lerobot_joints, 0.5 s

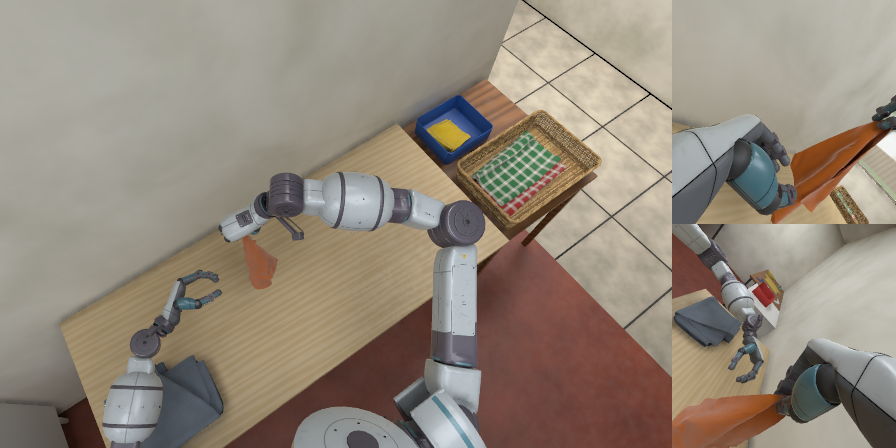R joints 141 43 -84 97 107 -58 -29, 773 -45 455, 39 7 -92, 17 98 14, 0, tips 20 49 154, 31 62 155, 6 59 153. L joints 91 55 -63 97 143 -34 13, 774 107 241, -27 -95 -18, -96 27 0, 31, tips 22 -33 153, 30 -84 155, 6 -83 154. Torso joints 380. Base. Camera 203 -25 1500, 38 -22 -90, -57 -82 -4
{"right_j1.pos": 140.6, "right_j2.pos": 43.1, "right_j3.pos": -83.7, "right_j4.pos": 97.4, "right_j5.pos": 106.8, "right_j6.pos": -57.6, "right_j7.pos": -28.6, "right_grip.pos": 0, "right_thumb_x.pos": 19.8, "right_thumb_y.pos": 48.9, "right_thumb_z.pos": 153.8, "right_index_x.pos": 30.8, "right_index_y.pos": 62.3, "right_index_z.pos": 154.9, "right_middle_x.pos": 6.3, "right_middle_y.pos": 58.8, "right_middle_z.pos": 152.8, "left_j1.pos": 90.9, "left_j2.pos": 55.4, "left_j3.pos": -62.8, "left_j4.pos": 96.5, "left_j5.pos": 143.0, "left_j6.pos": -33.7, "left_j7.pos": 12.9, "left_grip.pos": 26, "left_thumb_x.pos": 21.5, "left_thumb_y.pos": -32.5, "left_thumb_z.pos": 153.3, "left_index_x.pos": 30.0, "left_index_y.pos": -83.9, "left_index_z.pos": 154.7, "left_middle_x.pos": 6.1, "left_middle_y.pos": -83.4, "left_middle_z.pos": 154.0, "t1.pos": 380.3, "forward.pos": 0.0, "left.pos": 0.0, "turn_left.pos": 0.0}

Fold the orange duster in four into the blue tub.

{"right_j1.pos": 138.8, "right_j2.pos": 42.7, "right_j3.pos": -81.1, "right_j4.pos": 95.3, "right_j5.pos": 111.3, "right_j6.pos": -59.7, "right_j7.pos": -36.5, "right_grip.pos": 0, "right_thumb_x.pos": 25.8, "right_thumb_y.pos": 87.8, "right_thumb_z.pos": 135.3, "right_index_x.pos": 27.8, "right_index_y.pos": 36.0, "right_index_z.pos": 141.6, "right_middle_x.pos": 7.5, "right_middle_y.pos": 48.9, "right_middle_z.pos": 147.3, "left_j1.pos": 89.4, "left_j2.pos": 54.0, "left_j3.pos": -60.3, "left_j4.pos": 95.7, "left_j5.pos": 141.2, "left_j6.pos": -35.7, "left_j7.pos": 14.1, "left_grip.pos": 26, "left_thumb_x.pos": 21.3, "left_thumb_y.pos": -32.3, "left_thumb_z.pos": 153.3, "left_index_x.pos": 30.1, "left_index_y.pos": -83.3, "left_index_z.pos": 154.2, "left_middle_x.pos": 6.1, "left_middle_y.pos": -83.1, "left_middle_z.pos": 154.1, "t1.pos": 379.9, "forward.pos": 0.0, "left.pos": 0.1, "turn_left.pos": 0.0}
